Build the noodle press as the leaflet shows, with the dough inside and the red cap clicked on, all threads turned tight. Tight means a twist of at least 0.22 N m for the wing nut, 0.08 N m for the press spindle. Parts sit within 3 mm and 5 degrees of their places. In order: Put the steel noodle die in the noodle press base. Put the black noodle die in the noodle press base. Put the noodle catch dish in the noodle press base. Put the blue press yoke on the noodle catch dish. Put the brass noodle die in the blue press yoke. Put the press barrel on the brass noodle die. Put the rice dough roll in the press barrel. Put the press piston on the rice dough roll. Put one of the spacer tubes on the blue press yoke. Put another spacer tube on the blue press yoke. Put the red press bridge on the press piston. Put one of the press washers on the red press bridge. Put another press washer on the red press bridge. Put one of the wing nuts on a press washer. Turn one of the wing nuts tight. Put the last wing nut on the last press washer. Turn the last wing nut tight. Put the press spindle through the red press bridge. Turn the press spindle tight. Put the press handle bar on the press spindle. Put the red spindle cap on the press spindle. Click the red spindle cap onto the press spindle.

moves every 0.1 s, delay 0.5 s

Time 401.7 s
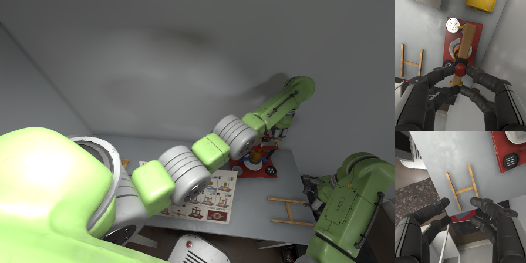C550 R611652290500600500539500592034t518475647i518525647m482526647r482475647e564611232 L588638358500600500485500599015t519515646i518485646m482494643r482506643e526580310 E528550

hold
hold
L497499499
L495499499
hold
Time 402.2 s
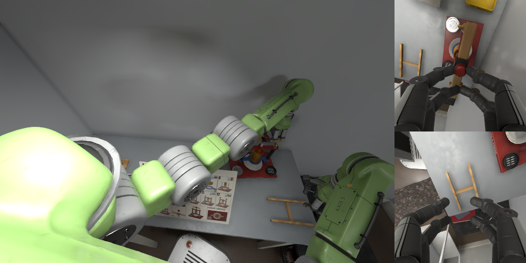C550 R611652290500600500539500592034t518475647i518525647m482526647r482475647e564611232 L588639358500600500485500599015t519515646i518485646m482494643r482506643e526581310 E528550

hold
Lt500489496i500515495m500506498r500494498
L496498499t500495498i500507498m500503499r500497499
L496496499t500501500i500499500m500499500r500501500
L497495499
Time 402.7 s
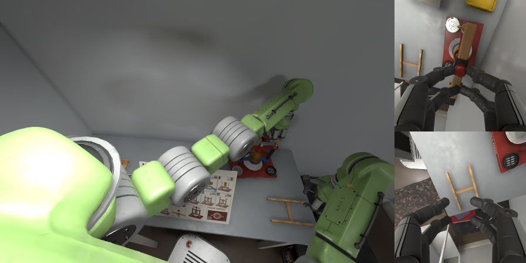C550 R611652290500600500539500592034t518475647i518525647m482526647r482475647e564611232 L587639358500600500485500599015t519515646i518485646m482494643r482506643e526582310 E528550

L498494498t500502500i500499500m500498500r500502500
L499492498t500502500i500498500m500498500r500502500
L499490499t500503500i500497500m500497500r500503500e502495501
L499489499m500495501r500505501e502495502
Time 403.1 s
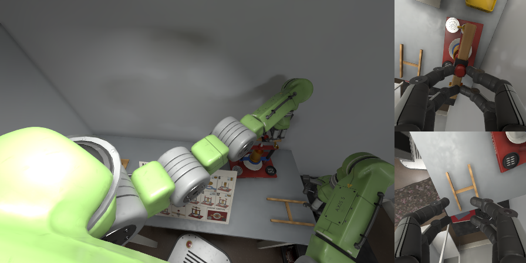C550 R610652290500600500539500592034t518475647i518525647m482526647r482475647e564611232 L587639358500600500485500599016t518516646i518484647m482493643r482506643e525582310 E528550

L498493499m500493502r500508502e502497501
Lm500492502r500508502e501498501
Lm500493502r500507502
L498499499r500505502
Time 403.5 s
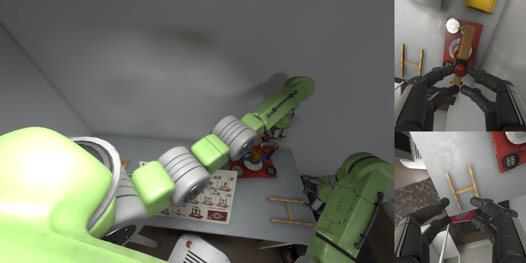C550 R611651290500600500539500592034t518475647i518525647m482526647r482475647e564611232 L587636358500600500485500599021t519518646i518482647m482491643r482509643e526580310 E528550

Lm500497501
Lt500498500i500503500m500501501r500499501
L499499499t500495500i500505500m500503501r500496500
L500500499m500504500r500495500
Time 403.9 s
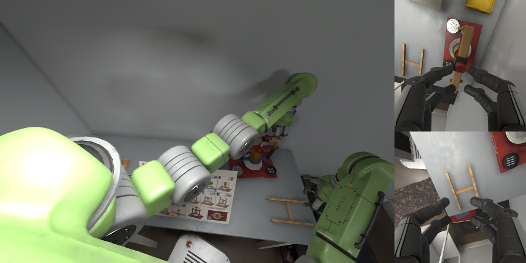C550 R611651290500600500539500592034t518475647i518525647m482526647r482475647e564611232 L587634358500600500485500599024t519520646i518480647m482483645r482517645e526579310 E528550

Lt500495500i500505500m500505500r500495500
Lt500496500i500505500m500505500r500495500
Lt500496500i500505500m500505500r500495500
Lt500496500i500505500m500505500r500495500
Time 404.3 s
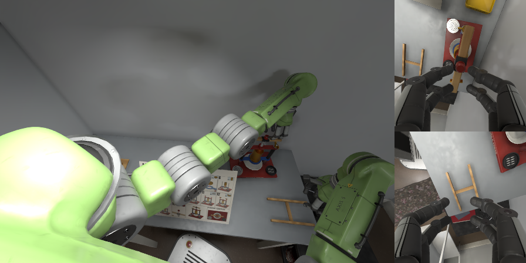C550 R611651290500600500539500592034t518475647i518525647m482526647r482475647e564611232 L587634358500600500485500599020t519518646i518482647m482481647r482518647e526579310 E528550

Lt500496500i500505500m500505500r500495500
Lt500496500i500505500m500505500r500495500
L498500499t500496500i500505500m500505500r500495500
L498503499i500502500m500503500r500498500
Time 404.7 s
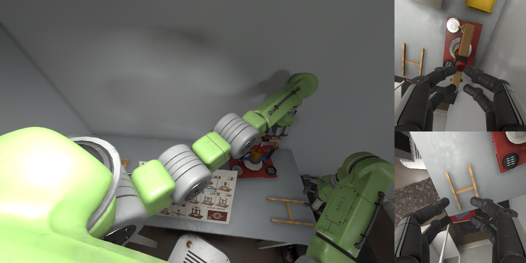C550 R611651290500600500539500592034t518475647i518525647m482526647r482475647e564611232 L588634358500600500485500599008t519512646i518488647m482487647r482512647e526579310 E528550

L498505499t500491496i500513494m500513494r500487494
L497507499t500480489i500529482m500530482r500470482
L497509499t500485492i500522488m500522487r500477487
L497512498t500490496i500514494m500515493r500485493
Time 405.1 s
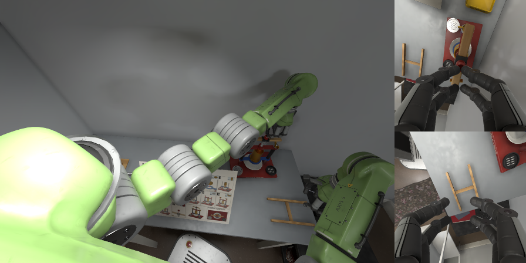C550 R611651290500600500539500592034t518475647i518525647m482526647r482475647e564611232 L588634358500600500485500599000t519507647i518493647m482492647r482507647e526579311 E528550

L498514498t500495498i500508497m500508496r500492496
L498517498
L498519498
L498521499m500509496r500491496
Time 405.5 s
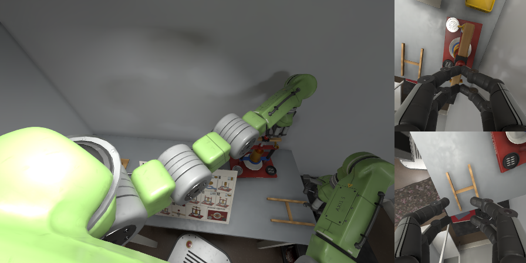C550 R611651290500600500539500592034t518475647i518525647m482526647r482475647e565611233 L588635359501600500485500599000t518506646i518496645m482495646r482505646e527579311 E528550

L497521499
hold
L498521499
hold
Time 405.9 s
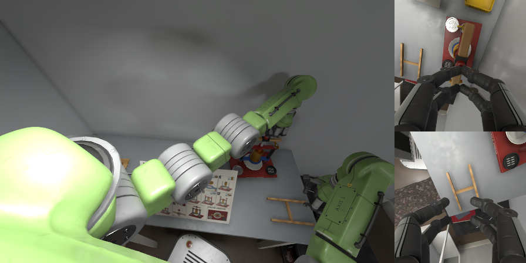C550 R611651291500600500539500592034t518475647i518525647m482526647r482475647e565611234 L589636359501600501485499599000t518507646i518496645m482494646r482505646e528579312 E528550

hold
L498515499i500507498
L498508499t500499499i500502500m500503498r500497498
L498502499499500500500t500508501i500491502m500493500r500508500
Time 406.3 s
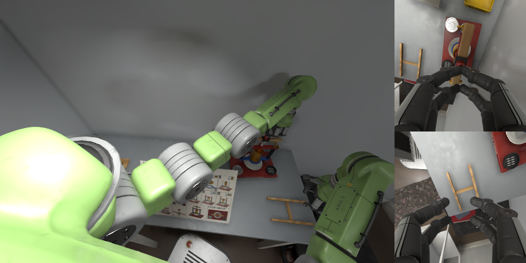C550 R611651291500600500539500592034t518475647i518525647m482526647r482475647e565611234 L589636360500600501485499599000t519507646i518495644m482494646r482505646e528579312 E528550

L498496499t500514501i500484502m500486500r500515500
L498494498t500513501i500482503m500486501r500515501
Li500483502
Li500494500
L498499498i500499500m500498500r500502500
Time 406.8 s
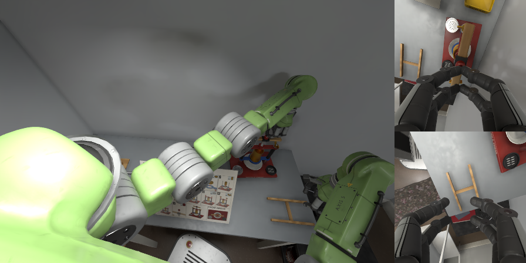C550 R611651291500600500539500592034t518475647i518525647m482526647r482475647e565611233 L588635359499600500485500599000t518507646i518495644m482493646r482506646e528578311 E528550

L498504499
L498508500
L498511500i500501500
L498510499
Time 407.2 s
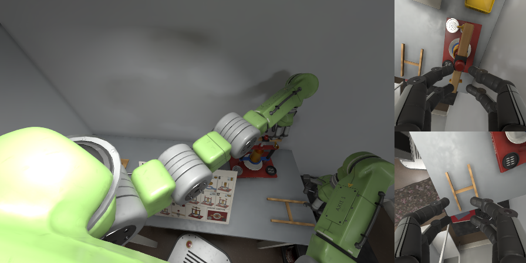C550 R611651290500600500539500592034t518475647i518525647m482526647r482475647e564611232 L588634358499600500485500599028t518521647i518477647m482480647r482521647e527578310 E528550

L498506499
hold
hold
hold
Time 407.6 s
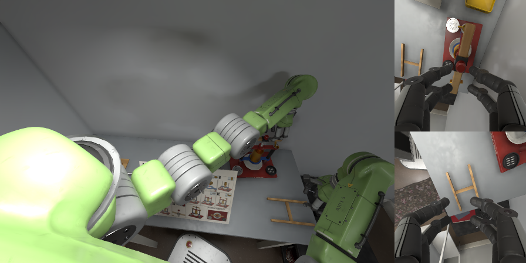C550 R611651290500600500539500592034t518475647i518525647m482526647r482475647e564611232 L588636358500600500485500599028t518522647i518478647m482478647r482522647e527580310 E528550

L497499498t500497500i500503500m500503500r500496500
L496498498t500494500i500506500m500506500r500494500
hold
Lt500495500i500505500m500505500r500495500
